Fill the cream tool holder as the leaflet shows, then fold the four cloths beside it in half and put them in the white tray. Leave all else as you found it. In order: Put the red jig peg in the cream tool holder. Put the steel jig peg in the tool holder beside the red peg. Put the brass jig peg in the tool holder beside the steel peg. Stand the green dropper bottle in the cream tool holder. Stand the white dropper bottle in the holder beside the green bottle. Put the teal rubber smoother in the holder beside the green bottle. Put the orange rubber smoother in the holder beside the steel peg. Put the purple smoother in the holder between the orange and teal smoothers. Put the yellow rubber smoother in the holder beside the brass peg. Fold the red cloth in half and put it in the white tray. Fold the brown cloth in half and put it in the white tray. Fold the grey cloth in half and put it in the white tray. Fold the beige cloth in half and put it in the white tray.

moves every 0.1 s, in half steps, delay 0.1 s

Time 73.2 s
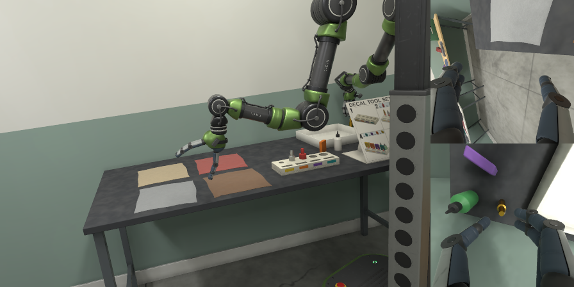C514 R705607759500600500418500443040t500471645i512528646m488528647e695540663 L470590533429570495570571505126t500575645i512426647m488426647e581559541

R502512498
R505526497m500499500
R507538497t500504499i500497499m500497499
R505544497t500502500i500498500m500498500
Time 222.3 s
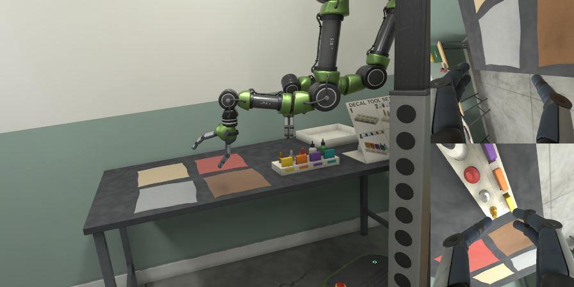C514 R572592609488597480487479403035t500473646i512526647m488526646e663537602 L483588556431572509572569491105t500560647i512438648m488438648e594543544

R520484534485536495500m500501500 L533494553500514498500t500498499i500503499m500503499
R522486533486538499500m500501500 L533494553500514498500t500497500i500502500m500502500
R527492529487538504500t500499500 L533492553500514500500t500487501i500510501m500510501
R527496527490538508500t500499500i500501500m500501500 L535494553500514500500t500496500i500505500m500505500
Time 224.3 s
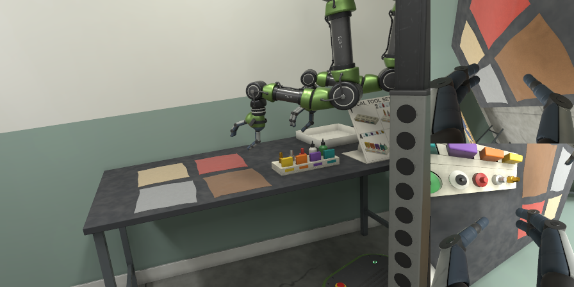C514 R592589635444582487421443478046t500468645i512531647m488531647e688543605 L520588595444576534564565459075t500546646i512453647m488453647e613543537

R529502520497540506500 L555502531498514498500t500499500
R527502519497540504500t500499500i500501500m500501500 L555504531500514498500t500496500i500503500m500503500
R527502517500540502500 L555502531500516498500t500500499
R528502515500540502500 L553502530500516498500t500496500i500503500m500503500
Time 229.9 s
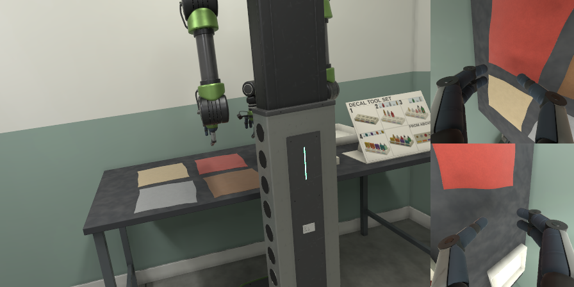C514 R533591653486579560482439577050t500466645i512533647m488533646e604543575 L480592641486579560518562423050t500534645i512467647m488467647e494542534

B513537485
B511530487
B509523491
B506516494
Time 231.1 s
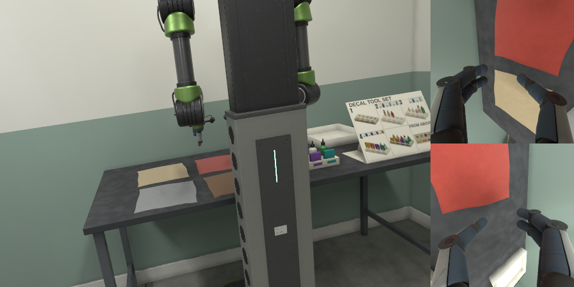C514 R519591655489579560486439578050t500466645i512533647m488533646e584543575 L467592646489579561514562422050t500534645i512467647m488467647e471542540

R499524508486500498500 L499522508486500498500
R496538515477500496500 L499538516477500496500
R496552521471502495500 L498550523471500495500
R494560525464502494500 L497560527464502492500
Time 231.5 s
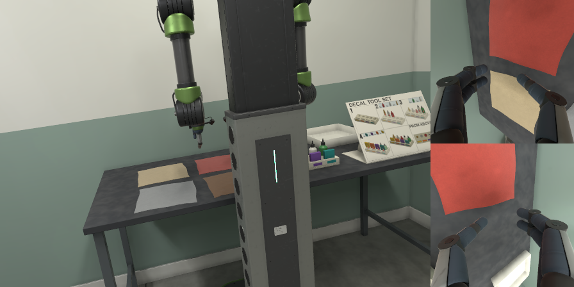C514 R519596657490584553485446583050t500466645i512533647m488533646e581543577 L466596648490584553514554417050t500534645i512467647m488467647e471543545

R493564528460502493500 L497566529460502493500
R493566528460500493500 L497568529458502493500
R492568526460500493500 L497568529458500493500
R494570525458500493500 L497568529460500493500
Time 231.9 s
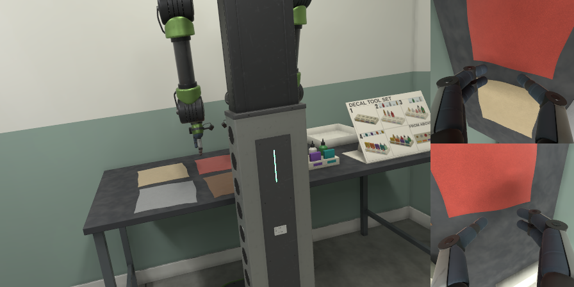C514 R518608662494594532484467593050t500466645i512533647m488533646e571542589 L466608653494595532515533407050t500534645i512467647m488467647e471543563

R492570526460502493500 L497568527460500493500
R494570523462502494500 L496568523464500494500
R497566517469502495500 L497566519468500493500
R499556508477500496500 L500556510477500496500
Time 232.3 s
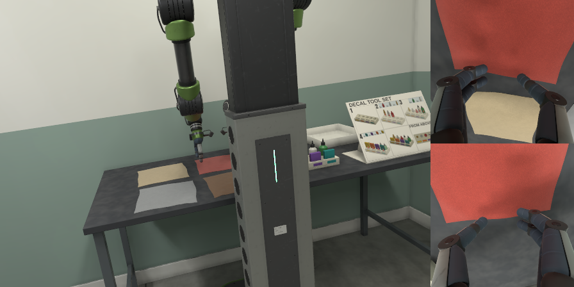C514 R516621666499600509484491598050t500466645i512533647m488533646e560537607 L465621657498600509516510402050t500534645i512467647m488467647e469539584

R500542502 L500542502
R502528498 L501528496494500499500
R503516495 L501516494
R503508495500500500500
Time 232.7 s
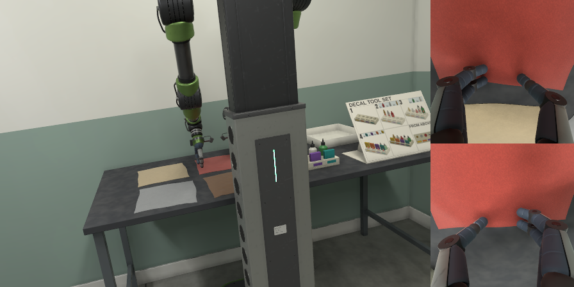C514 R516628667500600501484499599050t500466645i512533647m488533646e554531618 L465628658500600501516501401050t500534645i512467647m488467647e468534597

L502502498
hold
hold
hold
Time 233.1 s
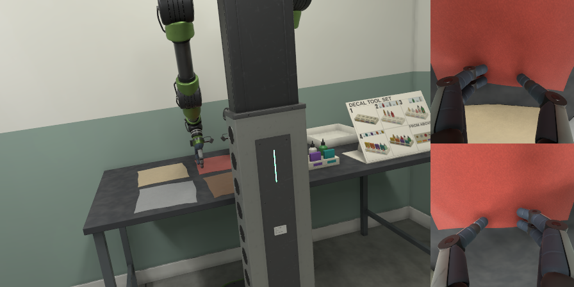C514 R516629667500600501484499599049t500466645i512533647m488533646e554530619 L465629658500600501516501401050t500534645i512467647m488467646e468533598

R502504498 L502504498t500500501
R502506498 L502506498
L502508498
Rt500499501
R502506498
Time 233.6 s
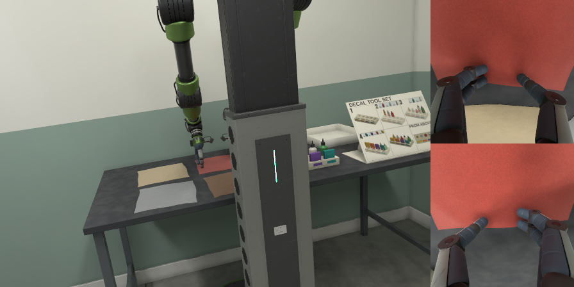C514 R516629667500600501484499599049t500466645i512533647m488533646e553530620 L465629658500600501516501401050t500534646i512467647m488467646e468533599

Li500499500
Rt500498501
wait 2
Rt500503500i500498500m500498500 L502506498t500497500i500502500m500502500
Rt500509498i500493499m500493499 Lt500490498i500507499m500507499
Rt500519495i500486497m500486497 Lt500480495i500514497m500514497
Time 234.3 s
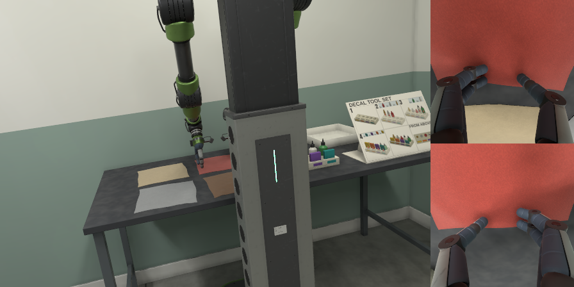C514 R516629667500600500484500599048t500466645i512532647m488532646e553530620 L465629658500600500516500401050t500534646i512468646m488467646e468533599

R502504498t500528491i500479495m500479495 Lt500472491i500521495m500522495
L501504496t500478492i500518495m500520495
Rt500510498i500490498m500489498 Lt500490498i500510499m500513498
Rt500499503i500497501m500497501 Lt500501503i500502501m500504501
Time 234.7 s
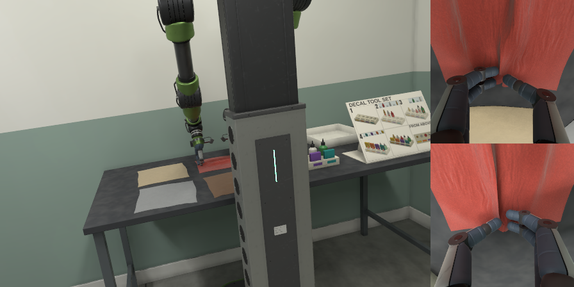C514 R516630667500600501484499599004t500492638i512513642m488514642e553530620 L465630658500600501516501401004t500508638i512487642m488485642e468533599

Rt500495505i500501502m500501502 Lt500506505i500499503m500500503
Rt500494504i500503502m500502502 Lt500506504i500498502m500499502
Rt500496503i500502502m500502502 Li500498502
Rt500494502i500504502m500504502 Lt500505502i500496501m500497501
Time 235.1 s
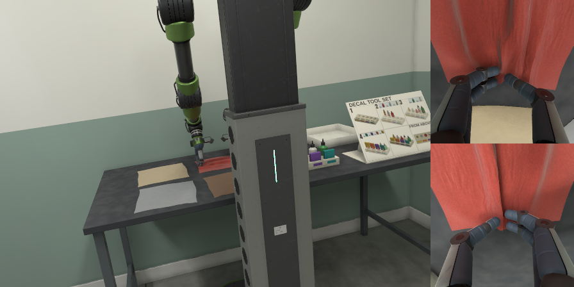C514 R516629666500600501484499599008t500488642i512513644m488514644e553530619 L465629658500600501516501401009t500513643i512487644m488486644e468533598

Rt500490503i500508502m500508502 Lt500510502i500491502m500492502
Rt500487503i500511502m500511502 Lt500513503i500488502m500489502
Rt500487503i500511502m500511502 Lt500513503i500488502m500489502
Rt500487502i500510501m500509501 Lt500513502i500489502m500489502
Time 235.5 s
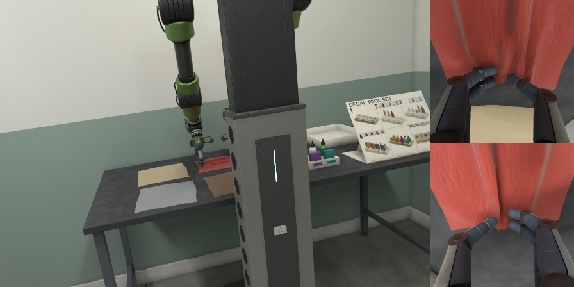C514 R516629667500600501484499599021t500482644i512520646m488520646e553530620 L465629658500600501516501401020t500518644i512481645m488481645e468533598

Rt500488502i500508501m500507501 Lt500512502i500491501m500491502
Rt500489502m500506501 Lt500512502m500492502
Rt500495501i500502500m500503500 Lt500506502i500496501m500495502
Rt500503499i500496499m500496499 Lt500497500i500504500m500502500
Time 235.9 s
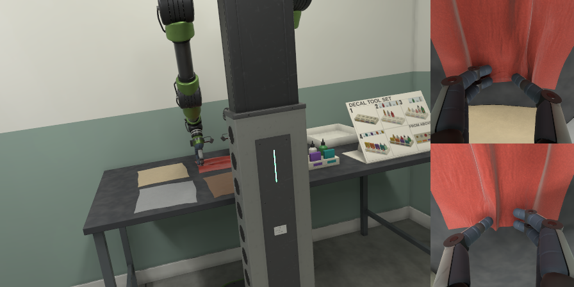C514 R516629667500600501484499599034t500475645i512527647m488527647e553530620 L465629658500600501517501401033t500525645i512474646m488476646e468533598

Rt500510497i500490498m500491498 Lt500489497i500510498m500507498
Rt500516495i500485497m500486497 Lt500483494i500515496m500513496
Rt500520493i500483495m500484495 Lt500481493i500516495m500515496
Rt500516494i500485495m500486496 Lt500486495i500515496m500513497
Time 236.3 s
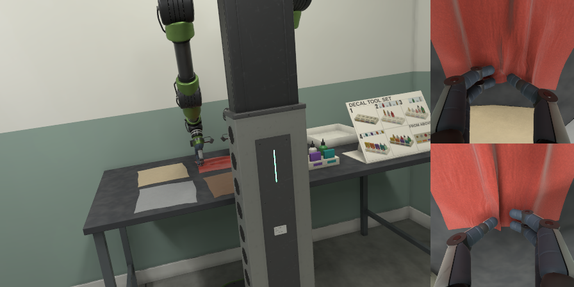C514 R516629667500600501484499599013t500487641i512518645m488518644e553530620 L465629658500600501517501401013t500513641i512481644m488484644e468533599

Rt500507498i500492498m500492498 Lt500494499i500509499m500507499
Rt500500502i500498501m500498501 Lt500499502i500504501m500503501
Rt500497504i500501502m500500502 Lt500502503i500501501m500499501
Ri500500501 Li500501501m500500501
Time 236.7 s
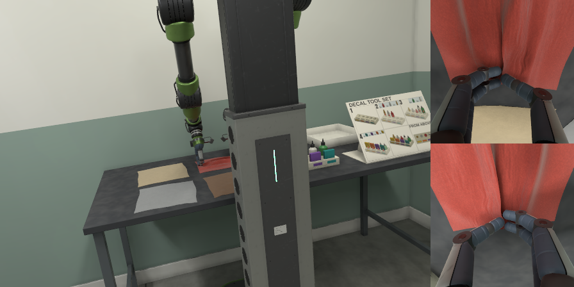C514 R516629666500600501484499599000t500495640i512510643m488511643e553531619 L465629658500600501517501401000t500506640i512490644m488491643e468533598

Ri500500501 L500500498t500503502i500500501m500499501
Rt500500501i500498500m500499500 Lt500501501i500501500m500500501
Rt500503500i500497500m500497500 Lt500496499i500504499m500504499
Rt500505498i500495498m500495499 Lt500493497i500507498m500506498
Rt500512494i500489496m500489496 Lt500486493i500513495m500512495
Ri500490496m500489496
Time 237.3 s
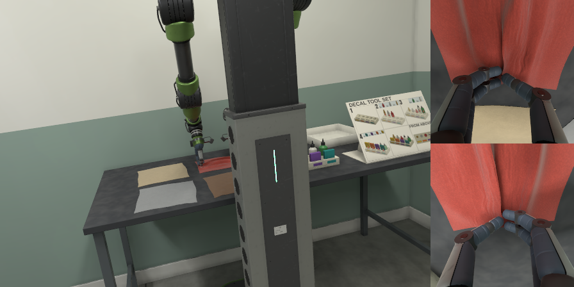C514 R516629667500600501484499599000t500494642i512509644m488510644e553530619 L465629658500600501516501401000t500507642i512491644m488492644e468533598

Rt500513493i500489495m500487495 Lt500486493i500513495m500512495
Rt500515492i500487494m500485494 Lt500484491i500514494m500512494
Rt500515492i500487494 Lm500513494
Rt500515492i500486494m500485493
Li500514494
Rm500484493
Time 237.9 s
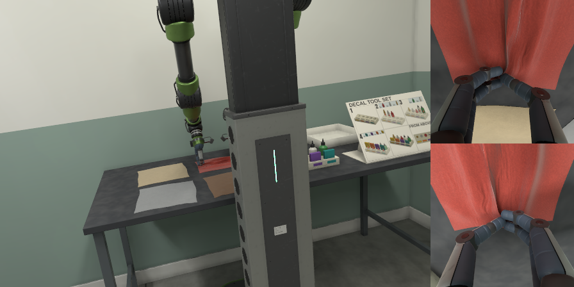C514 R516629667500600501483499599000t500497641i512506644m488509645e553530619 L465629658500600501516501401000t500505641i512492644m488494643e468533598

hold
Rt500515492
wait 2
R502498498i500486493 L500494498
R502492498 L500488498
R502484498 L500482498t500484492
R502478498t500516491m500485493 L502478498i500514494
R502476498 L502474498
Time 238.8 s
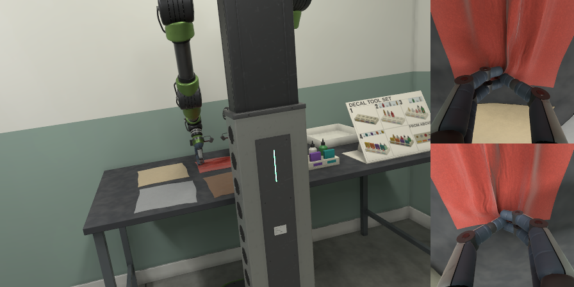C514 R516627667500600501483499599000t500499640i512504643m488507645e554531618 L465628658500600501517501401000t500504641i512492644m488497642e468534597

R504474497i500488494m500485493 L502474498t500484491i500516493m500509496
R502474498 L502474498
R502478498m500484492 L502478498m500509496
R502486498
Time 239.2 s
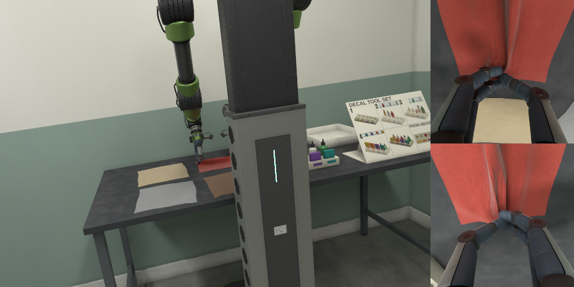C514 R516623666500600501484499599000t500500640i512503643m488507645e556533616 L465623658500600501517501401000t500504641i512492644m488498642e468535595

L500492498m500509495
hold
hold
hold
R500492498504500501500 L502494498504500501500
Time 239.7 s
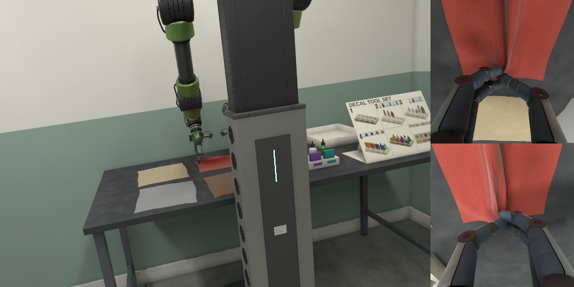C514 R516622666500600501484499599000t500500640i512503643m488507645e556533615 L465622658500600501517501401000t500504641i512492644m488499642e468535594

R500486498507500503500 L502488498509500503500
R501478496513500502500 L502480498513500502500
R503474495515500504500 L502474498517500503500
R503468495519500503500 L501470496519500503500
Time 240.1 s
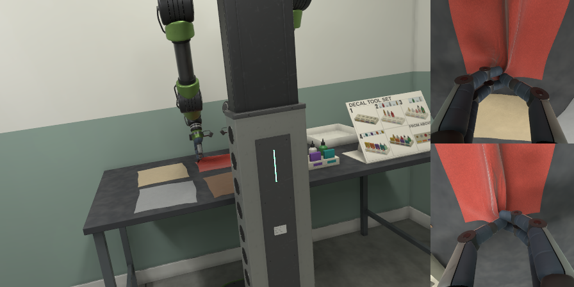C514 R516620667499600506484494598000t500500640i512503643m488507645e558535612 L465620658499600506517506402000t500504641i512492644m488499642e469537591

R501466496521500503500 L501466494521500503500
R501464496521500503500 L501464496521500503500
R501464496521500504500 L501464496521500504500
R501464496521500504500 L502464498521500504500
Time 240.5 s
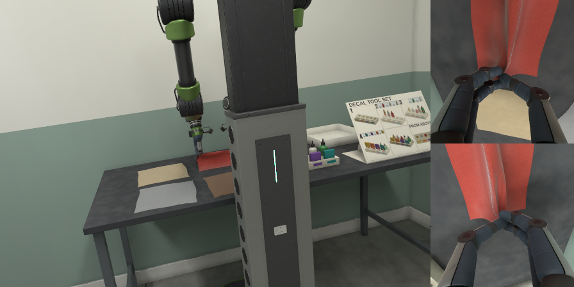C514 R516614666497598518484482597000t500500640i512503643m488507645e562538604 L465614658498598518516518403000t500504641i512492644m488499642e469540581

R502464498523500504500 L501464496521500504500
R502462498523500504500 L501464496521500504500t500484491
R502462498523500504500 L502462498521500504500
R502460498521500504500 L502462500521500504500
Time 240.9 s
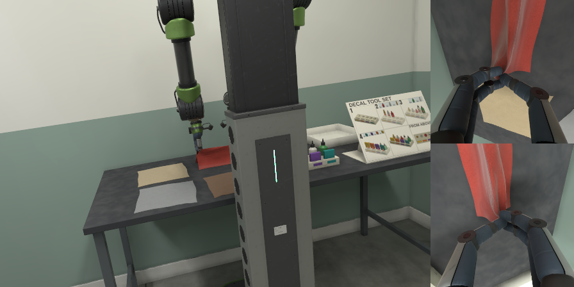C514 R516607666495595531484469594000t500500640i512503643m488507645e566541597 L465608658495595530516530406000t500504641i512492644m488499642e470542572

R504460499521500503500 L502462500521500503500
R504460501521500503500 L502462500521502503500
R505460503521500503500 L504460501523502502500
R505458503521500504500 L504458501523500504500
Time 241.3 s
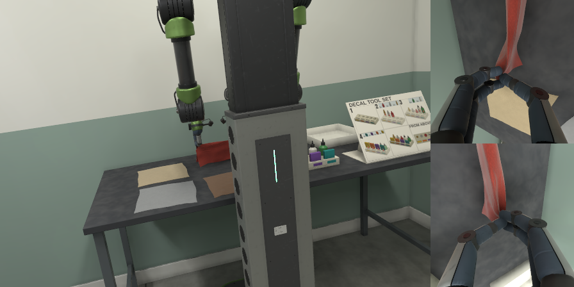C514 R517601667493590542485457589000t500500640i512503643m488507645e570542591 L465601658493591542515542411000t500504641i512492644m488499642e471543565

R505456505523500504500 L505456503521500504500
R510456510523500504500 L507456507521500504500
R513456518521500503500 L513456514521500504500
R521460529519500503500 L518460523519498503500
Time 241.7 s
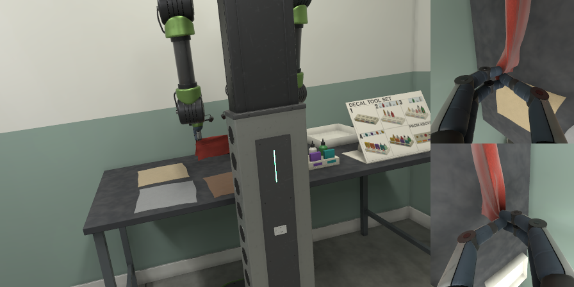C514 R518593669491584554486445583000t500500640i512503643m488507645e574543586 L466594660491584553513554417000t500504641i512492645m488499642e471543559

R527464538515500504500 L524462532517498503500
R532474545511498502500 L529470542513498502500
R533480549506498501500 L534476547508498501500
R535486553504498499500 L537482548
